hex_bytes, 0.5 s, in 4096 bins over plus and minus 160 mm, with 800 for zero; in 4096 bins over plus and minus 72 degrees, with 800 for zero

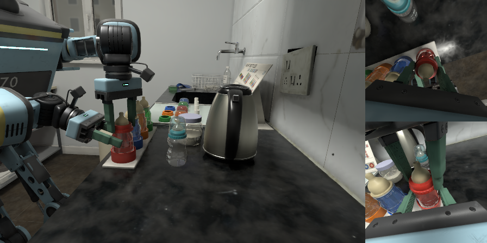R -159 210 556, 94 35 -6, -6 -1 -100, 55. L -155 172 556, 1 100 -1, -60 0 -80, 56. Base. Camera 276, 1 27 96, 100 -3 0

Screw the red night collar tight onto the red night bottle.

80080080080080080097A8057FF8067F97FDABA964800800800
